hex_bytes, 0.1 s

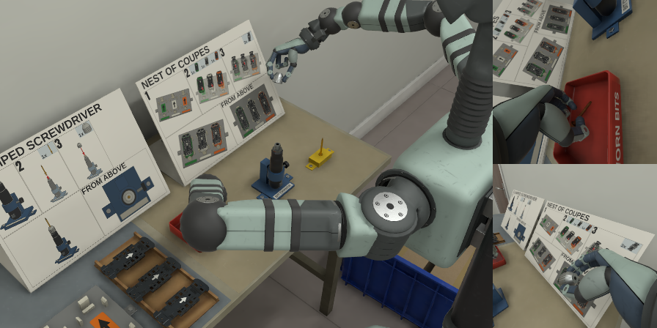R 93 919 1333, -25 77 -59, -93 -1 38, 21, tips 12 22 104, 20 55 105, 5 55 106, -8 37 47. L -99 1097 978, -16 99 -3, 13 -1 -99, 8, tips 14 -24 91, 15 -54 92, 5 -36 61, -8 -34 55. Base. Camera 1114, 0 68 73, 100 -1 0

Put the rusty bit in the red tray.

800800800800800800EE58008008008008008008008008008008008007F78047BE800800800E5C800800800800800800800800800800800800800800800
